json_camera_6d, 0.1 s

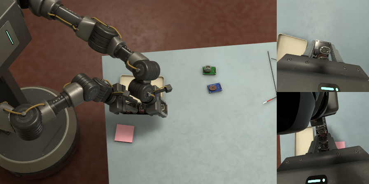R -17 56 1775, 67 31 68, 2 90 -43, 28. L 103 70 1819, 46 38 81, 1 90 -43, 49. Camera 1783, -1 -43 -90
{"right": {"position": [-0.017, 0.056, 1.775], "rotation": [0.743, -0.303, -0.597, 0.020, 0.901, -0.432], "gripper": 0.028}, "left": {"position": [0.103, 0.070, 1.819], "rotation": [0.890, -0.209, -0.406, 0.014, 0.902, -0.432], "gripper": 0.049}}

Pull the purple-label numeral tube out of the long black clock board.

{"right": {"position": [-0.017, 0.055, 1.774], "rotation": [0.743, -0.302, -0.597, 0.019, 0.902, -0.432], "gripper": 0.000}, "left": {"position": [0.103, 0.070, 1.818], "rotation": [0.891, -0.207, -0.404, 0.014, 0.901, -0.433], "gripper": 0.039}}
